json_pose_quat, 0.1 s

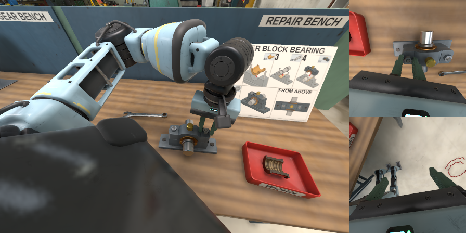R 310 -381 255, 0 0 -100, 0 -100 0, 110. L 413 150 106, 0 0 -100, -42 91 0, 24. Base. Head 46 47. Camera 185 58 404, 47 50 -73, 72 -69 0
{"right": {"position": [0.310, -0.381, 0.255], "rotation": [0.000, 1.000, 0.000, 0.000], "gripper": 0.110}, "left": {"position": [0.413, 0.150, 0.106], "rotation": [0.000, 0.216, -0.977, -0.001], "gripper": 0.024}, "base": [0.000, 0.000, 0.000], "head": [0.808, 0.816]}

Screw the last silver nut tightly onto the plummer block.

{"left": {"rotation": [0.000, 0.430, -0.903, -0.001]}}
